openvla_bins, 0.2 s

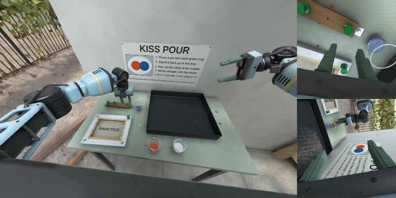R 347 -125 465, -94 20 29, -34 -69 -64, 80. L -154 21 686, 1 73 68, 100 -6 5, 38. Base. Head 6 44. Camera 579, 0 -72 -70

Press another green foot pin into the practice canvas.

128 128 128 128 128 128 185 124 119 143 128 128 128 89 128 128 128 128 128
